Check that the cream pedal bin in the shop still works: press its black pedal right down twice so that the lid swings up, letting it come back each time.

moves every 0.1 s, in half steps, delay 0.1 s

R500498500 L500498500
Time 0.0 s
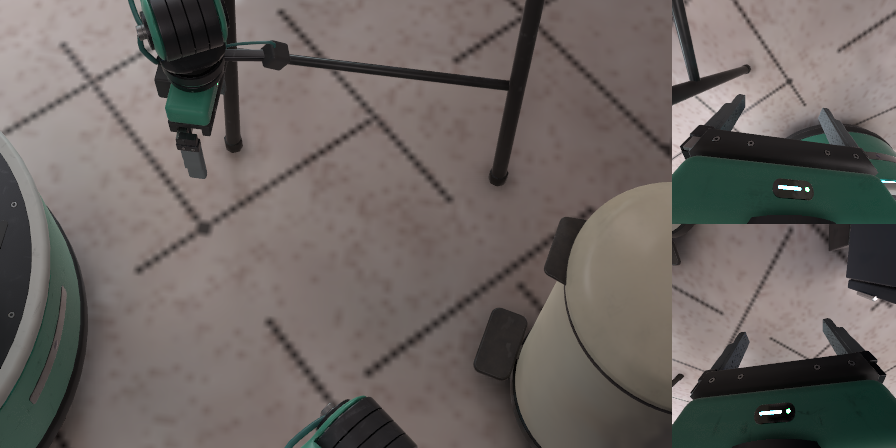C563 R505770306500600500485500401110e433703249 L460760415501600500485500401110e424698500

Le495514498
Le484534494
Le478548490
Le475554487
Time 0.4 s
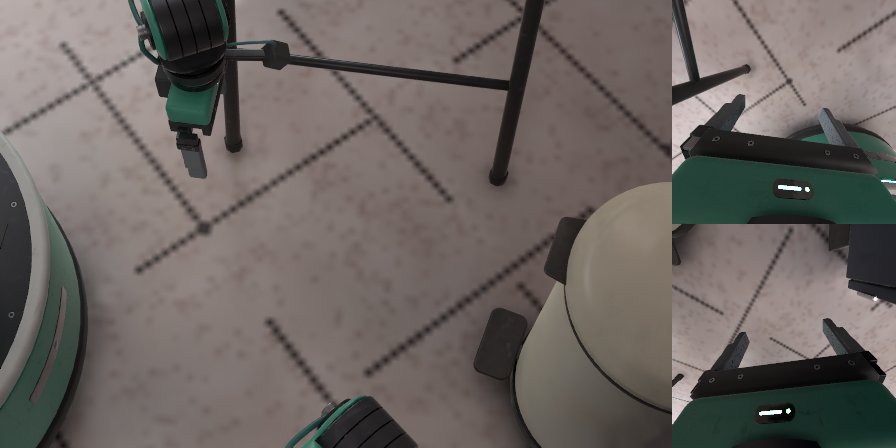C563 R505770306500600500485500401110e433703249 L460760415500600500485500401110e422701500

Le473556483
Le471558480
L497500499e470560476
Le470560472
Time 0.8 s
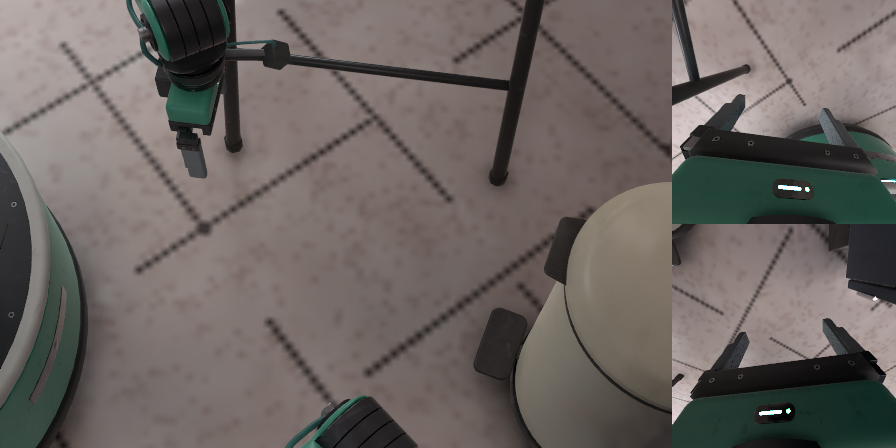C563 R505770306500600500485500401110e433703249 L460760415500600499485499401110e416713497

Le468562468
Le468564462
Le468562457
Le479542468
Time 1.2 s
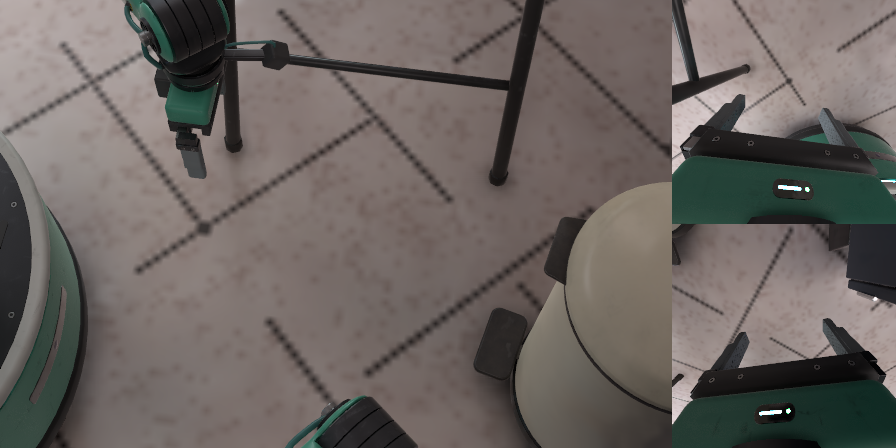C563 R505770306499600500485500401110e433703249 L460760415500600499485499401110e409726490

hold
hold
hold
L523498488499502494460e525486502
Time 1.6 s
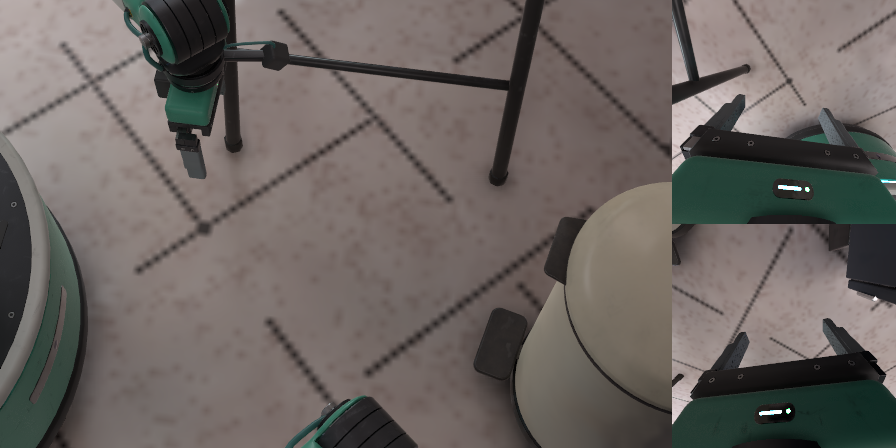C563 R505770306499600500485500401110e433703249 L460760415500600500485500401110e406732486

L549498472497504488460e549472502
L571498458495506485460e560478487
L585498450496506480460e554498468
L573496457495506483460e537508464
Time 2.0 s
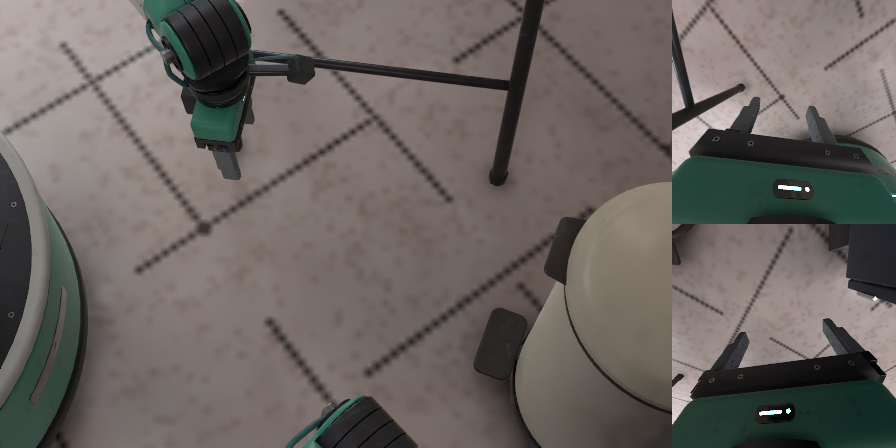C563 R505770306499600500485500401110e433703249 L470760409508600498482499402068e415728485

L550496469496504486460e522508475
L526498484499502492472
hold
hold
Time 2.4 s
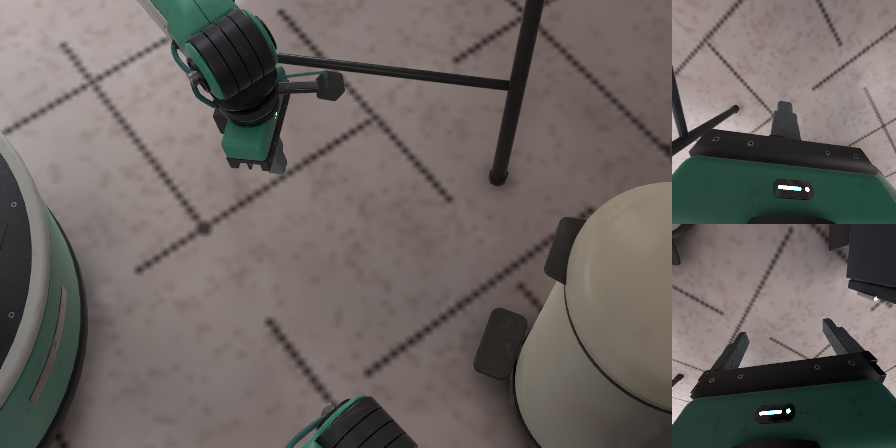C563 R505770306499600500485500401110e433703249 L482760402517598495479499402000e421729479

hold
hold
hold
L498496501
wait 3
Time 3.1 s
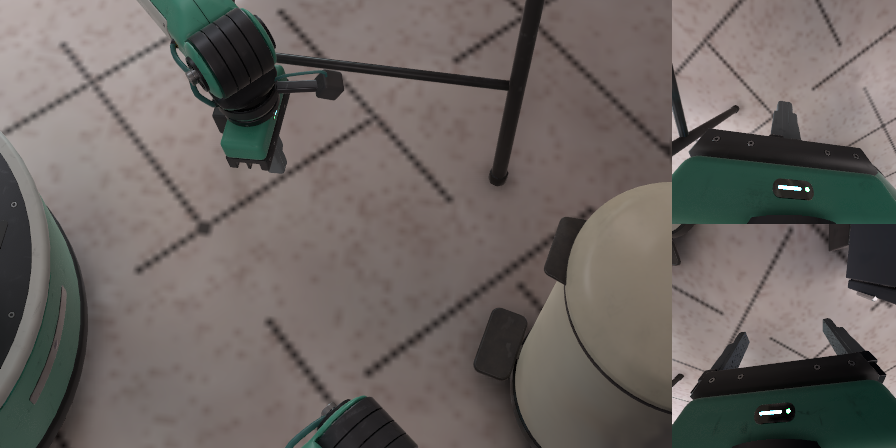C563 R505770306499600500485500401110e433703249 L482760402518598495479499402000e421729479

R498502501 L500502500
R498516501e501520502 L500516500e499520498
R500532500e501536502 L499532498e499538498
R500544500e501544502 L499544498e498542501
R500546500e499544503 L500544500e496540502
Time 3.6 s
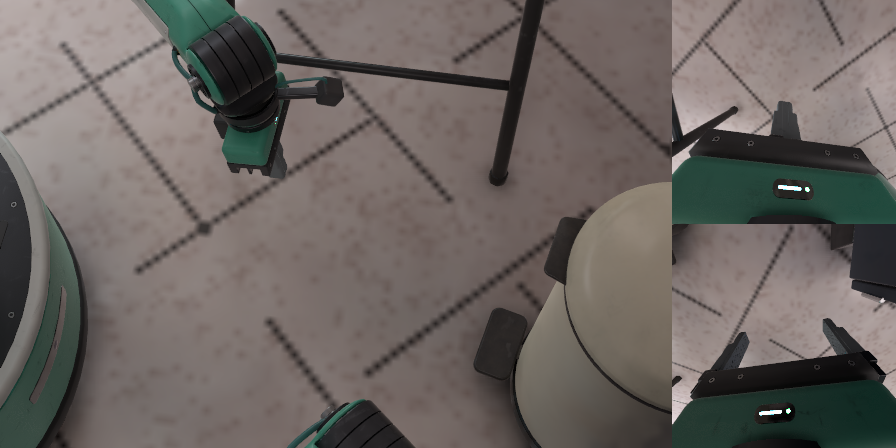C563 R505775306499600500485500401110e433707249 L482764402518598495479499402000e420733479

R500542500e499542503 L500540500e498538501
R500530500e500536500 L500532500e500538500
R500514500e501526497 L500516500e503530501
hold
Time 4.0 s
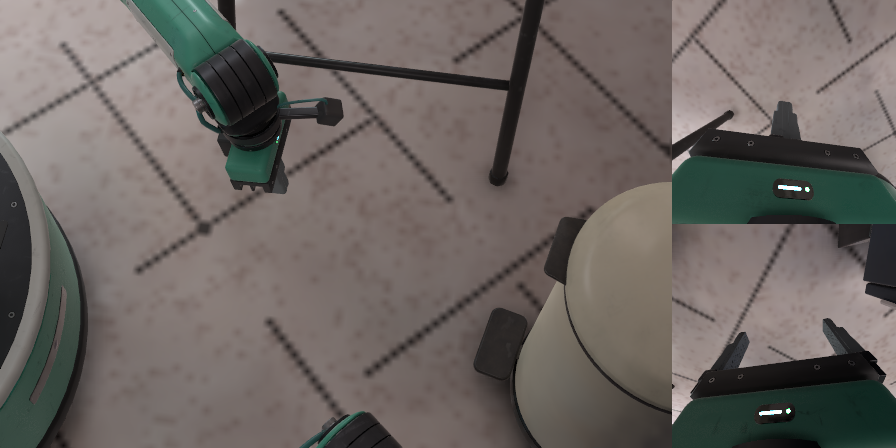C563 R505784307499600500485500401110e433716249 L482774403518598495479499402000e420742479

hold
hold
L498500501500500500500
hold
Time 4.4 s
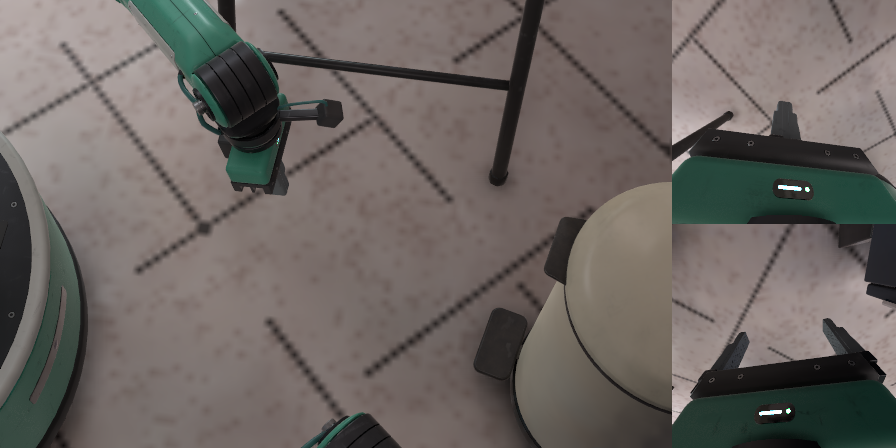C563 R505784306500600500485500401110e433718249 L482774402518598495479499402000e421743479

L505500496499500498500
L525508482496502495500
L557518460493504488500
L586526436489506481500
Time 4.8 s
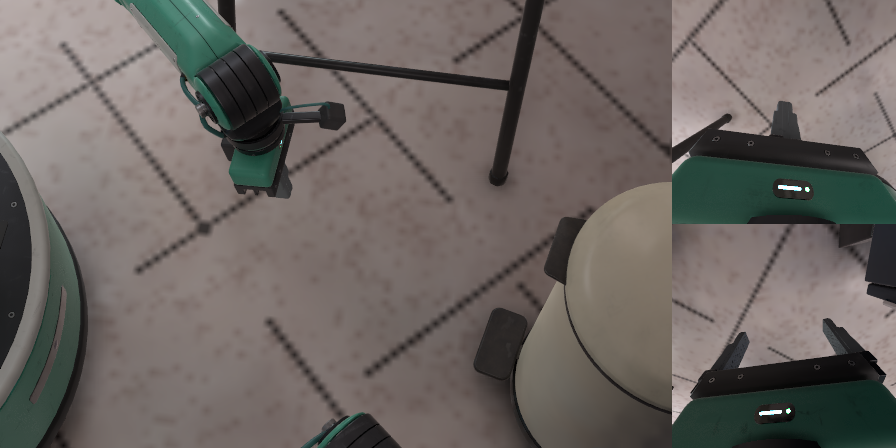C563 R505784306500600500485500401110e433718249 L484775401519598494478498402000e421744478

L609530419487510475500
L621530408489514470500
L618524405492516466500
L607516410494516467500
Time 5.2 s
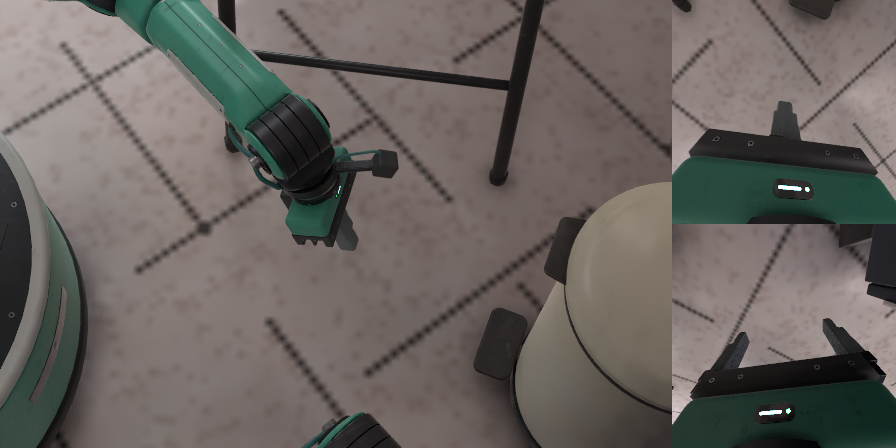C563 R505784307499600500485500401110e433718249 L507782384535592484470494405000e431747464

L586508423496514471500
L559502446498512477500
L529498472500506485500
L509498490499502494500
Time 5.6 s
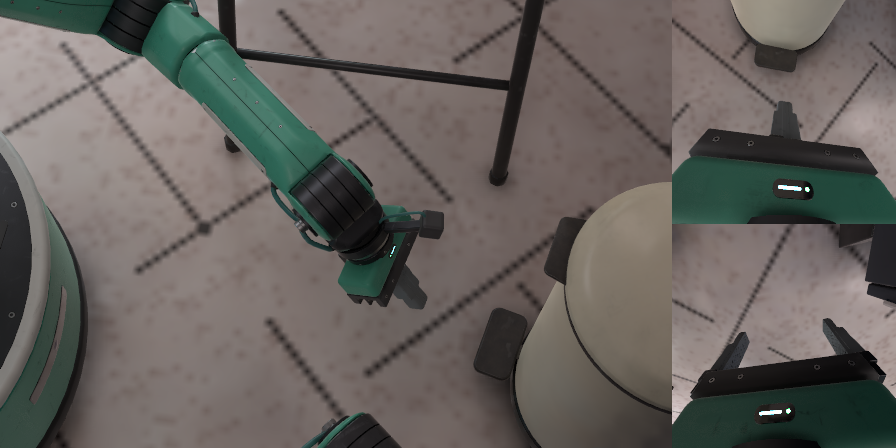C563 R505784307499600500485500401110e433718249 L526784367550583477460499408000e439747451

L502498499
hold
hold
L511526484500498500500e515492489
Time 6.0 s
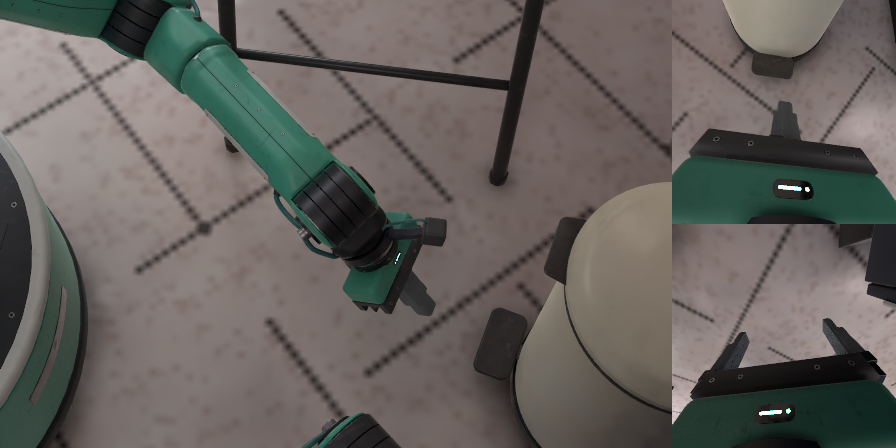C563 R505784306500600500485500401110e433718249 L527784366552582476459500409000e439747450

L524554470500496500500e532480473
L545556467500494500500e547466462
L563544475500494500500e549464448
L579534485500494500500e548462440
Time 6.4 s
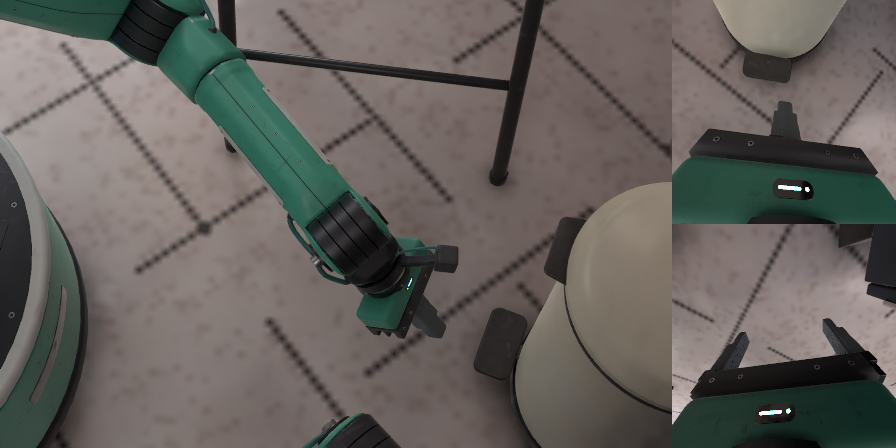C563 R505784306499600500485500401110e433718249 L531793362552582478461500408000e445742445

R499498498 L583524494499494498500e543462439
L569520503499496498500e531474447
L544524507500498500500e517484460
L522522506e511488475
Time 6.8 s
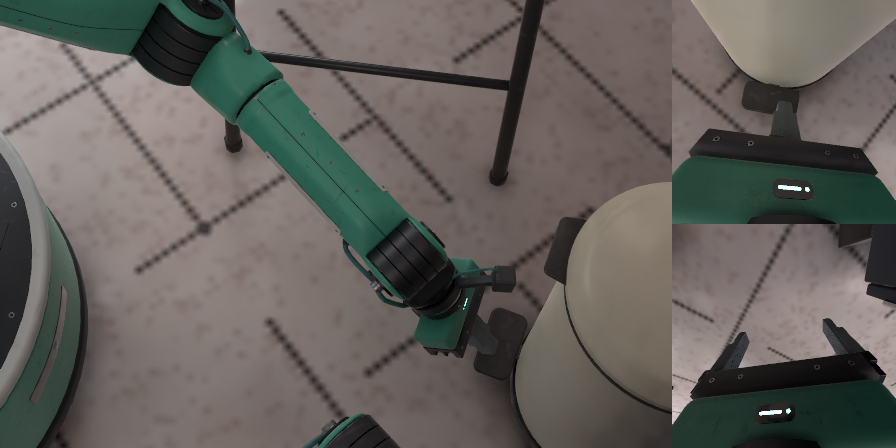C563 R505785306500600500485500401110e433718249 L550801359554582480465500406000e454735433

L505520502e505494487
L500520500
L498522501
L498532501
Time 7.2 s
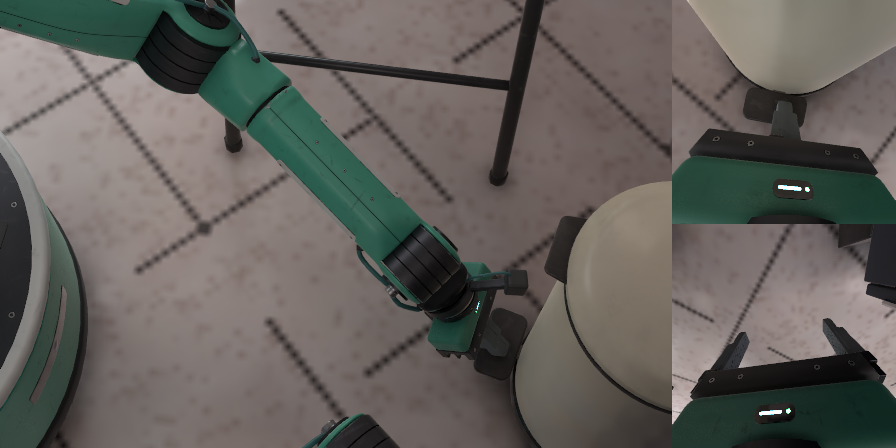C563 R505784306500600500485500401110e433718249 L553805360554582480465500406000e456733430

R499502503 L498540501
L498540501
R500500500 L498536501
L498532501
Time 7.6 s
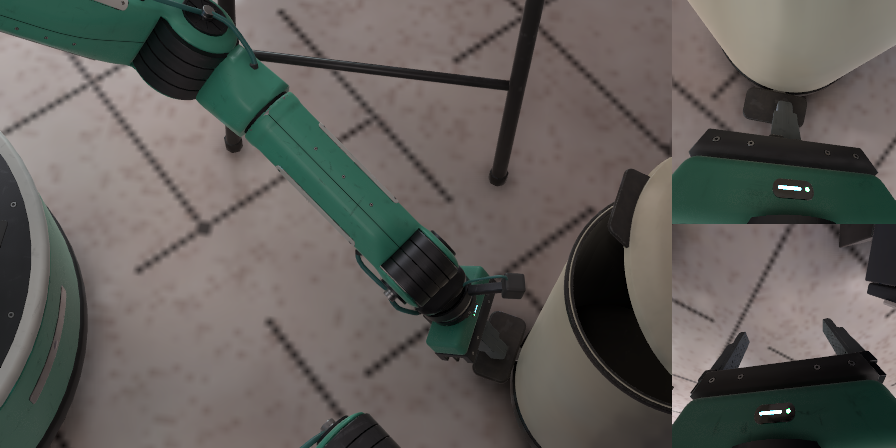C563 R505784307500600500485500401110e433718249 L553809360554582480465500406000e455734428

L498528501
L498524501
L496522502
hold
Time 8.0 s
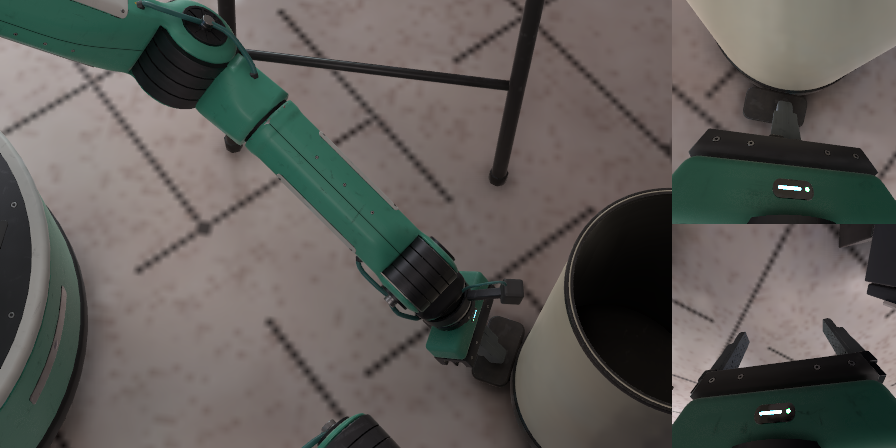C563 R505784306500600500485500401110e433718249 L553812360554582480465500406000e455735426

hold
L496494502
L498470501
L499450498
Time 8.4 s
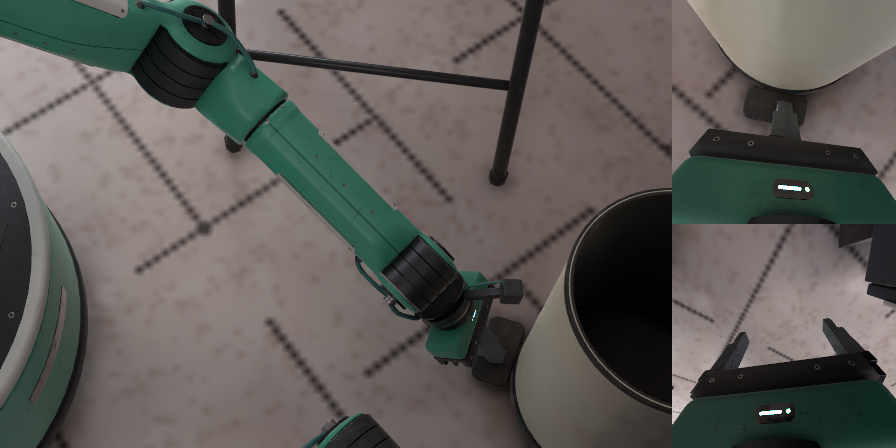C563 R505785306499600500485500401110e433718249 L552812360554582480465500406000e455735427

L500448500
L500468500
L500482500
L500490500
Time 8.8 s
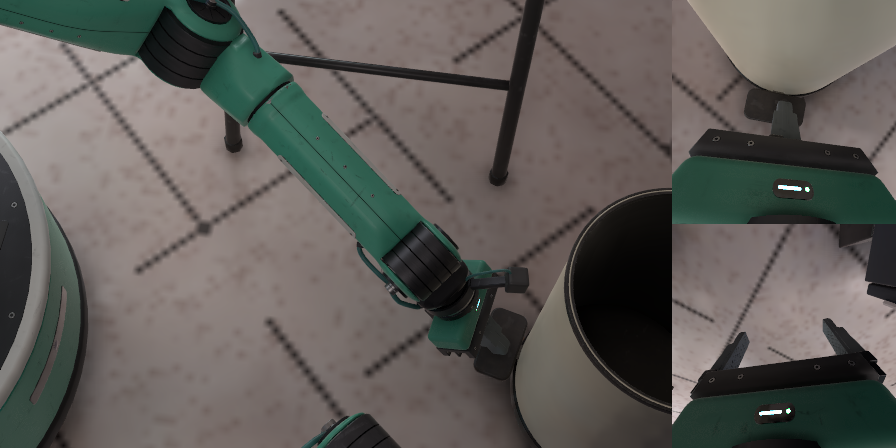C563 R505784306500600500485500401110e433718249 L553803360554582480465500406000e457732431

hold
hold
hold
hold
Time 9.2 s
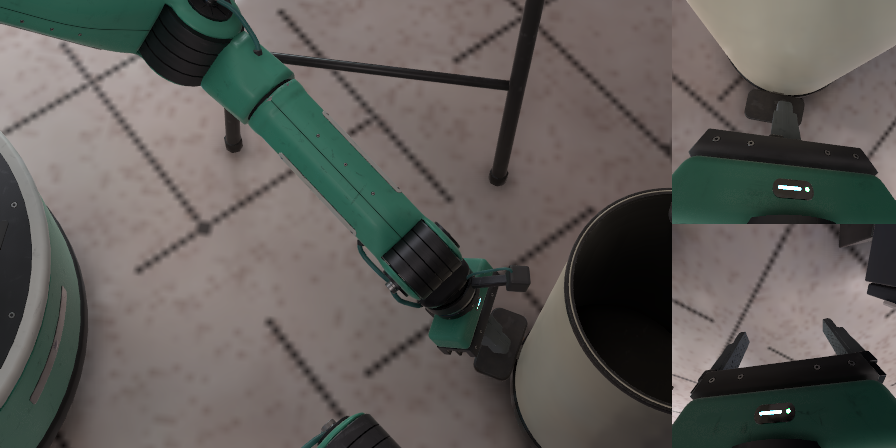C563 R505785306500600500485500401110e433718249 L553802360554582480465500406000e457732431

hold
hold
hold
hold
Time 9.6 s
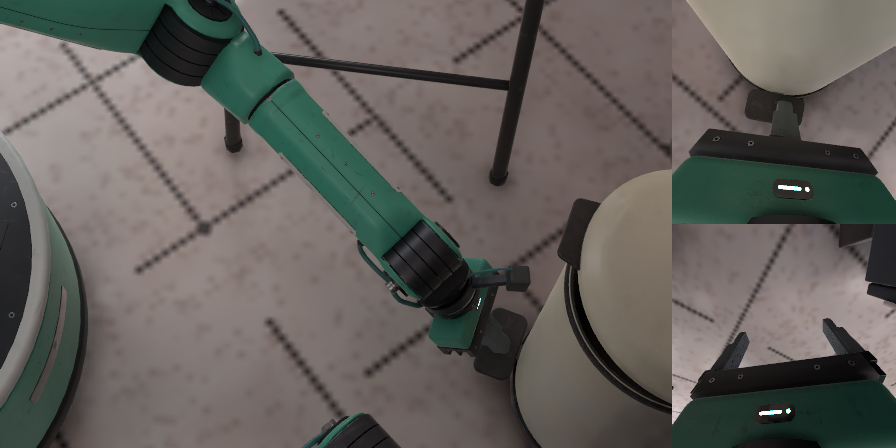C563 R505785306500600500485500401110e433718249 L553802360554582480465500406000e457732431

hold
hold
L498508501
L498518501
L498522501
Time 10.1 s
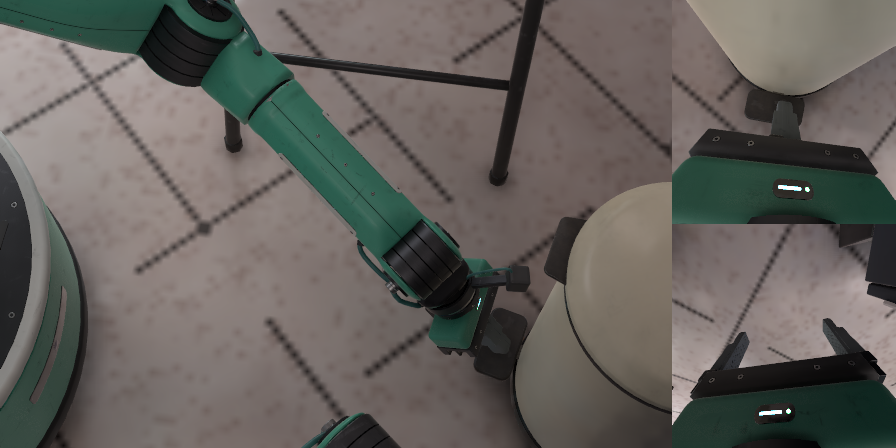C563 R505784306500600500485500401110e433718249 L553803360554582480465500406000e457732431

L500520500
L500524500
L498534501
L498540501
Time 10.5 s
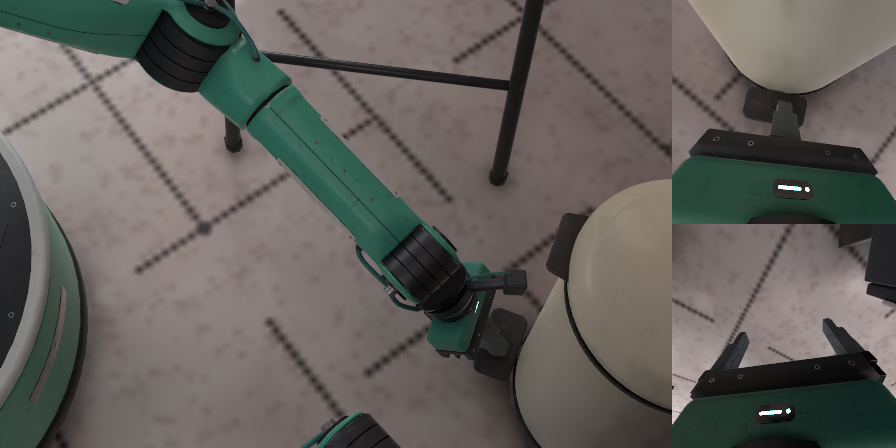C563 R505784306500600500485500401110e433718249 L552806360554582480465500406000e456733430

L498542501
L498538501
L498534501
L498528501
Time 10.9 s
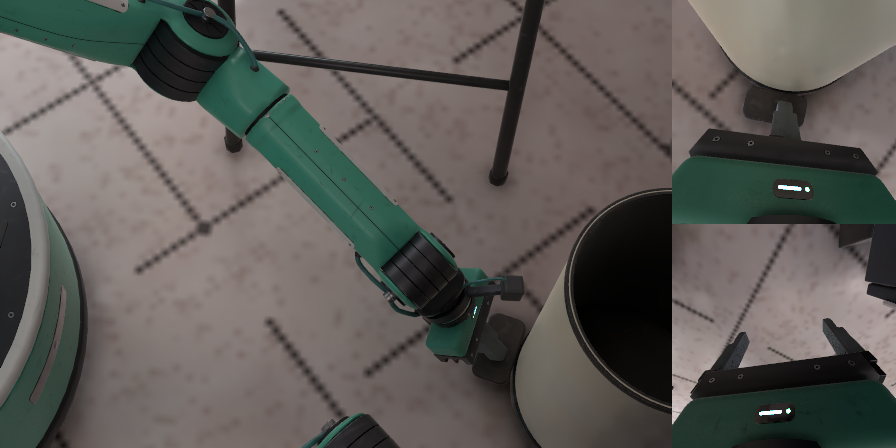C563 R505785306500600500485500401110e433718249 L553810360554582480465500406000e456734427

L498522501
hold
L498518501
hold
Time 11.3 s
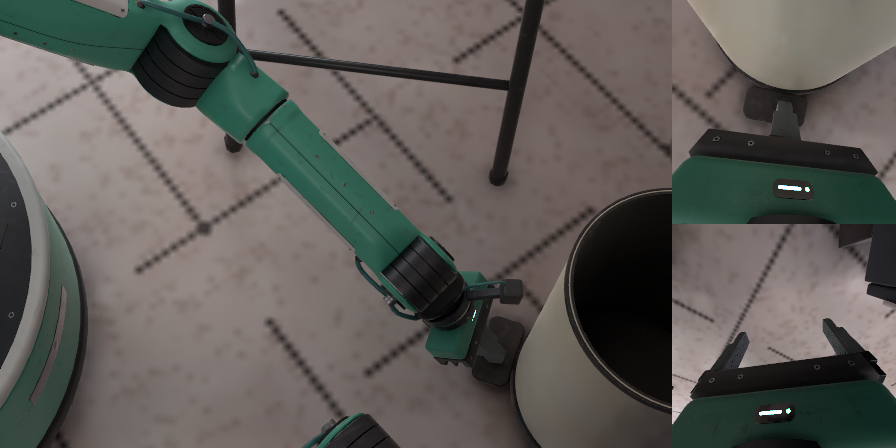C563 R505784306500600500485500401110e433718249 L553812360554582480465500406000e455735426

hold
L494492501503500507500
L488462499505500517540e510484502
L479428492507500521540
L463414486509500525540
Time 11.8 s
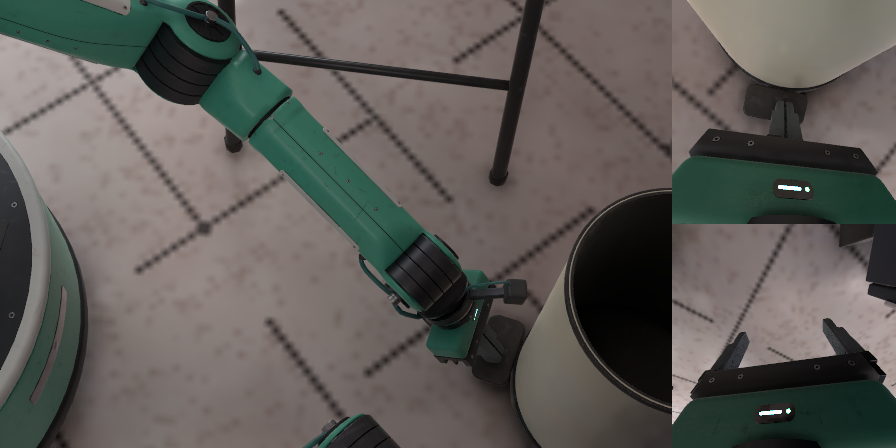C563 R505785306499600500485500401110e433718249 L552809360549585482465500406012e456733427

L447420484509500526540
L434430479509500526540
L434450479508500523536
L446468482506500519500
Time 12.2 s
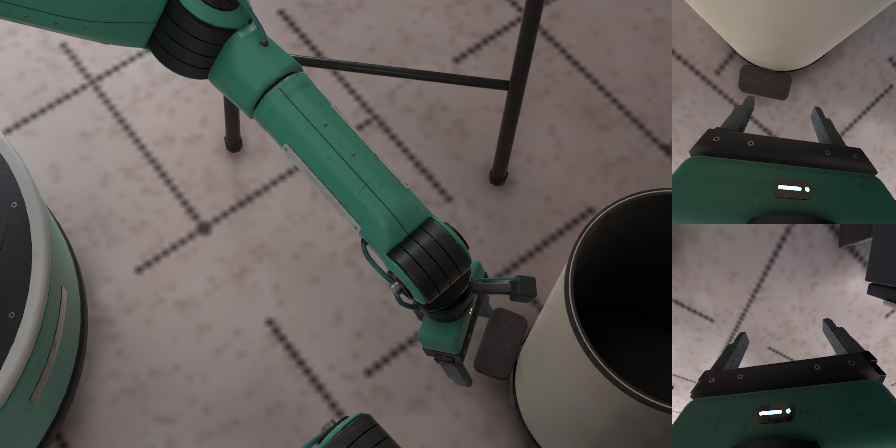C563 R505784306500600500485500401110e433718249 L540792356533594488466500406093e460726431

L469484489
hold
L498498501501500502500
hold
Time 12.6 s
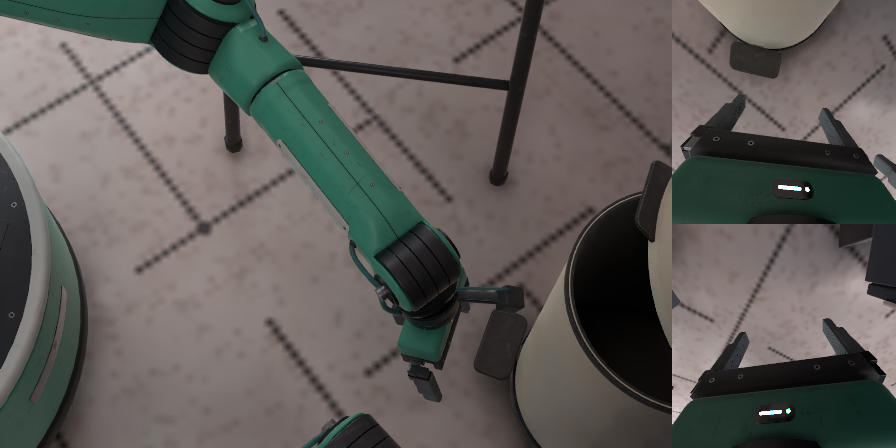C563 R505785306500600500485500401110e433718249 L533788354525596491466500406109e461725431

hold
hold
hold
hold
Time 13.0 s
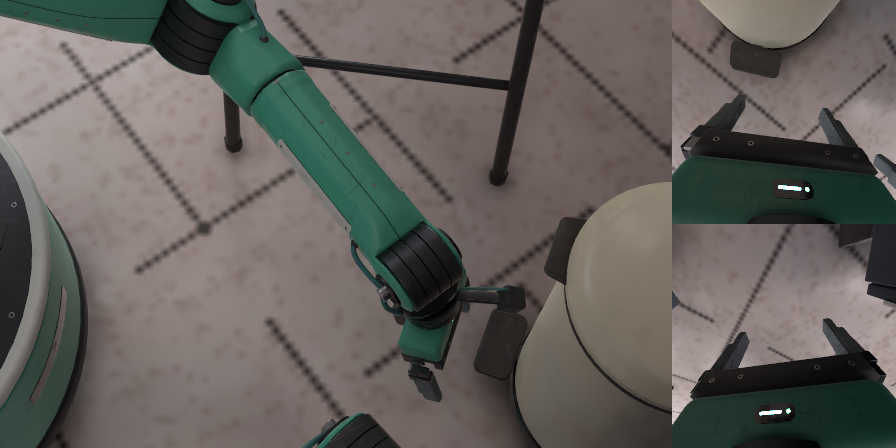C563 R505785306500600500485500401110e433718249 L533788354524597491466500406109e461724430

hold
hold
hold
hold
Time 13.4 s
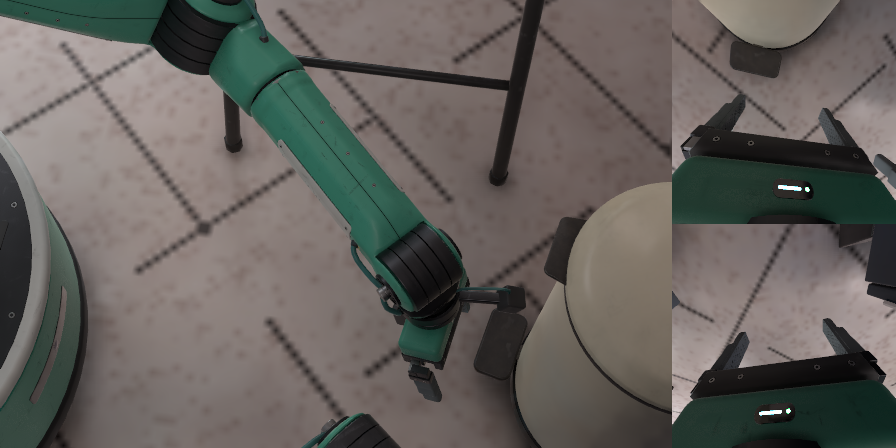C563 R505785306500600500485500401110e433718249 L533788354524597491466500406109e461724430

hold
hold
hold
hold
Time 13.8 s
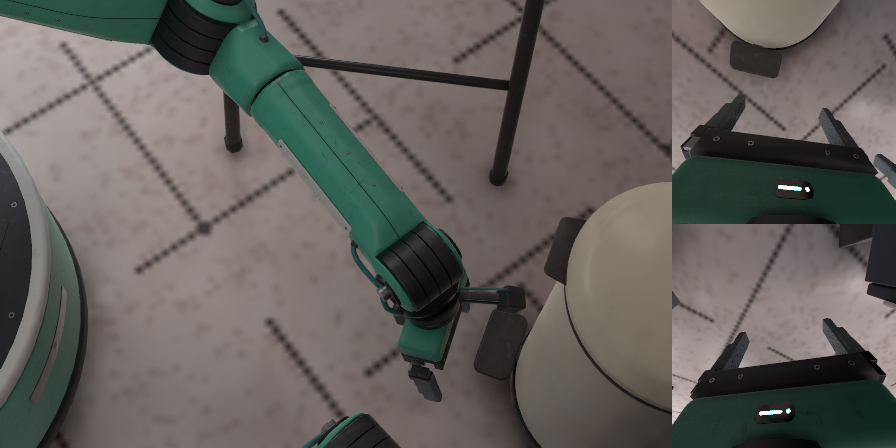C563 R505785306500600500485500401110e433718249 L533788354524597491466500406109e461724430

done
